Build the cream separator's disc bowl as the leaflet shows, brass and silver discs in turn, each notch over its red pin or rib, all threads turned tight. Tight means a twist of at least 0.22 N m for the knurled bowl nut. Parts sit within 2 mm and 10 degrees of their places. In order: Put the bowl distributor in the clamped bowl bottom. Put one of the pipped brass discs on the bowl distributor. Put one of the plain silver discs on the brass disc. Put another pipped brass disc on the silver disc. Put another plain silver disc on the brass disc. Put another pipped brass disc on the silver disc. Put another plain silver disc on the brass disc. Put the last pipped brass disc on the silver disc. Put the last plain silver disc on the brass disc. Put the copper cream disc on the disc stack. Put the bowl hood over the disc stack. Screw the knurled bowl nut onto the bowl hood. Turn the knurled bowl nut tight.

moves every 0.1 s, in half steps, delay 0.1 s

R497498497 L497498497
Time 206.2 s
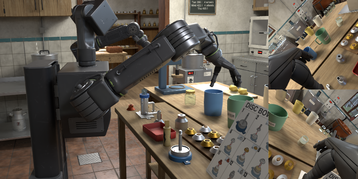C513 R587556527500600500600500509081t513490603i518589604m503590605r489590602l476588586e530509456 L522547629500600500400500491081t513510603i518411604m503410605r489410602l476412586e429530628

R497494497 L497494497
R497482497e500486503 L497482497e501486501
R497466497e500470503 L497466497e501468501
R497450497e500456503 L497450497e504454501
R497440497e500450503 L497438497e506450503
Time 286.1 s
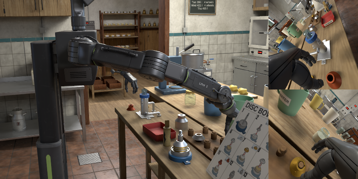C513 R601610528500600499593500537065t513501605i520578605m505578605r492534555l482532550e515535497 L492602694500600500422500563044t513489605i520432606m505432605r491466556l482467550e413517708

R494524498501490498500
hold
R496500499
hold
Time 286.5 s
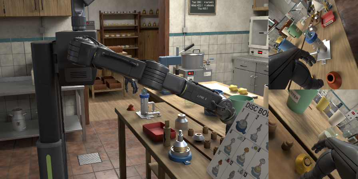C513 R600617527500600500590500545065t513501605i520578605m505578605r492534555l482532550e514542499 L492602694500600500422500563044t513489605i520432606m505432605r491466556l482467550e413517708

hold
R498514499
R498528499
R496538499
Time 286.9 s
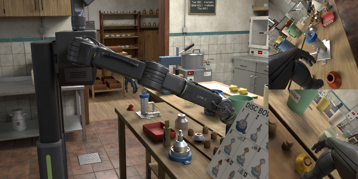C513 R600617527500600500589500545065t513501605i520578605m505578605r492534555l482532550e514542500 L492602694500600500422500563044t513489605i520432606m505432605r491466556l482467550e413517709

R496536499
R496526499
hold
hold
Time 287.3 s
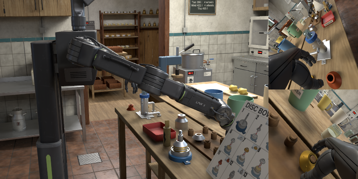C513 R600623528500600500589500545065t513501605i520578605m505578605r492534555l482532550e514547503 L492602694500600500422500563044t513489605i520432606m505432605r491466556l482467550e413517709

hold
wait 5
R498496499
hold
hold
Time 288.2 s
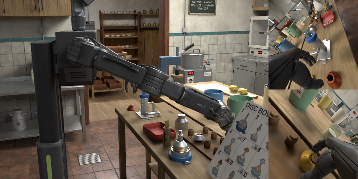C513 R600624528500600500589500545065t513501605i520578605m505578605r492534555l482532550e514548504 L492602694500600500422500563044t513489605i520432606m505432605r491466556l482467550e413517709

hold
R496498499t500501500i500498500m500497500
Rt500503500i500495500m500495500
hold
Rt500503500i500496500m500496500
Rt499503500m500498500
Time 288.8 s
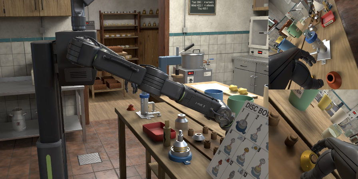C513 R600624528500600500589500545059t513503605i520574605m505574605r492534555l482532550e514548504 L492602694500600500422500563044t513489605i520432606m505432605r491466556l482467550e413517709

Rt500502500m500498500
Rt500507500i500496500m500496499r500500498l500501499
Rt500508500l501500498
R498496499t500509500i500495500m500495499r500500498
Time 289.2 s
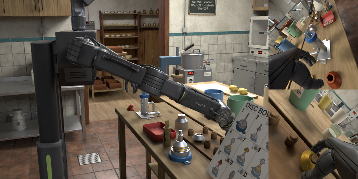C513 R600624528500600500589500545055t513505605i520572605m505572605r492534555l482533549e514548504 L492602694500600500422500563044t513489605i520432606m505432605r491466556l482467550e413517709

R498486499r500500498l501500498
R498472499500504500500m500495500r500500498l500500498
R498446499500518500500t501509500r500500498e509440473
R496420499500536500500r500500498l500500498
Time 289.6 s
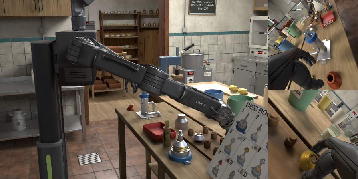C513 R601622528500600500590500544053t513505605i520571605m505571605r492534552l483533547e514546503 L492602694500600500422500563044t513489605i520432606m505432605r491466556l482467550e413517709

R494396498501552503500
R493380496502564501500r500500498l500501498e503388472
R495370496502572501500
R494366498501576498500r500500498
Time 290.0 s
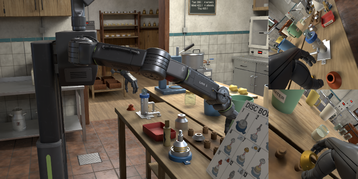C513 R600607528500600500598500521053t513505605i520571605m505571605r492534550l482533545e516529497 L492602694500600500422500563044t513489605i520432606m505432605r491466556l482467550e413517708

R478380497500576500500
R455402495500576500500
R422436493500576500500r500501499l500501499e485444482
R394466490500576500500e482458477
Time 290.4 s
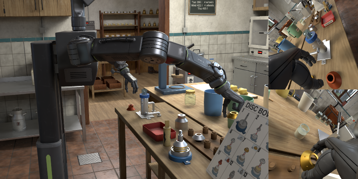C513 R597587528500600500598500478053t513505605i520571605m505571605r492534548l482534544e514515494 L492602694500600500422500563044t513489605i520432606m505432605r491466556l482467550e413517708

R375494488500576500500e484470480
R369512488499576502500e488482485
R368526489499574502500i499496500r499501499e497484501
R370538490499574504500e505476516
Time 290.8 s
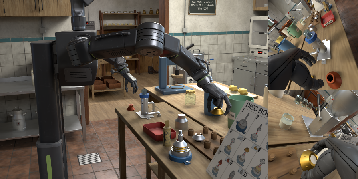C513 R579584526501600501579500439053t513505605i520571605m505571605r492535548l482535543e511509490 L492602694500600500422500563044t513489605i520432606m505432605r491466556l482467550e413517709

R370544490499574504500e509470528
R373548489499574504500e514472539
R384554488499574502500e519484544
R398562489499572502500e525504546
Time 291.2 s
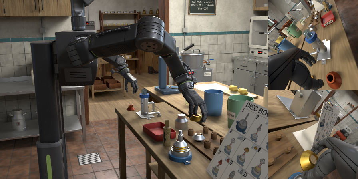C513 R558591525501600501547500412053t513505605i520571605m505571605r491536547l482535543e512505493 L492602694500600500422500563044t513489605i520432606m505432605r491466556l482467550e414517709

R429568493499564504500e528516549
R457566496499552504500
R482548498499534502500
hold
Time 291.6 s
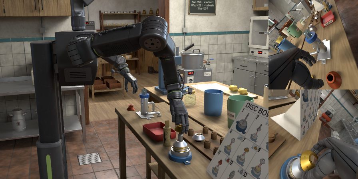C513 R545602524501600500511500401053t513505605i520571605m505571605r491536547l482535543e516506500 L492602694500600500422500563044t513489605i520432606m505432605r491466556l482467550e414517709

hold
R496502499
R496500499
hold
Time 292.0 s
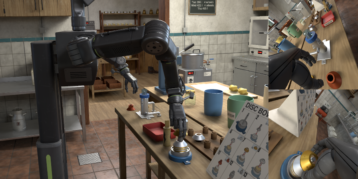C513 R544605524500600500503500400053t513505605i520571605m505571605r491536547l482535543e517508502 L492602694500600500422500563044t513489605i520432606m505432605r491466556l482467550e413517708

R498506499
R499518497499500502500
R499530497
R499536497
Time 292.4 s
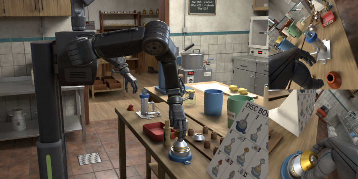C513 R544606524500600500504500400053t513505605i520571605m505571605r491536547l482535543e517509502 L492602694500600500422500563044t513489605i520432606m505432605r491466556l482467550e413517709

R498536499
R498536499
R498530499
hold
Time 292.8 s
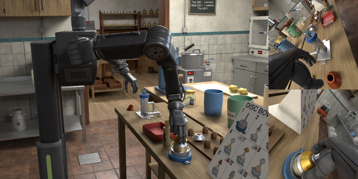C513 R544612524499600499504499400053t513506605i520571605m505571605r491536547l482535543e518514504 L492602694500600500422500563044t513489605i520432606m505432605r491466556l482467550e413517709

hold
hold
R497500497
hold
Rt499507500i500497500m500496500
